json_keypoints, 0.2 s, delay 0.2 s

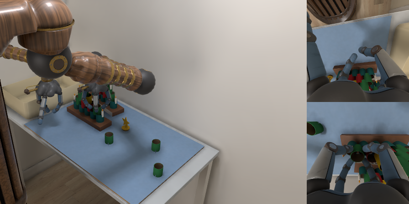R 576 132 127, 0 0 -100, 71 71 0, 47, tips 0 -34 178, 34 0 179, 0 33 179, -34 0 178. L 367 259 137, 0 0 -100, -58 81 0, 13, tips 0 16 179, 146 0 157, 0 -16 179, -146 0 157. Base. Camera -380 -985 1021, 69 52 -50, 63 -77 7
{"right": {"points": [576.2, 132.4, 247.1, 552.2, 108.3, 127.2, 599.8, 155.8, 127.0], "thumb": [0.0, -33.7, 178.5], "index": [33.9, -0.1, 178.7], "middle": [0.5, 33.1, 178.8], "ring": [-34.0, 0.1, 178.3]}, "left": {"points": [367.8, 258.8, 257.0, 357.8, 272.1, 137.0, 376.9, 245.5, 136.9], "thumb": [0.0, 16.2, 179.3], "index": [145.9, 0.0, 157.4], "middle": [0.0, -16.1, 178.7], "ring": [-146.0, -0.2, 157.1]}, "base": [0.0, 0.0, 0.000]}

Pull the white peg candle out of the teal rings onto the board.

{"right": {"points": [576.5, 132.4, 244.6, 559.7, 115.4, 124.7, 593.1, 148.7, 124.5], "thumb": [0.0, -28.3, 176.6], "index": [24.9, -0.1, 175.8], "middle": [0.5, 24.6, 175.9], "ring": [-26.6, 0.1, 175.4]}, "left": {"points": [367.8, 258.6, 257.0, 357.8, 271.9, 137.0, 376.9, 245.4, 136.9], "thumb": [0.0, 15.4, 178.4], "index": [145.7, 0.0, 158.1], "middle": [0.0, -16.3, 178.9], "ring": [-145.7, -0.2, 157.8]}, "base": [0.0, -0.1, 0.000]}
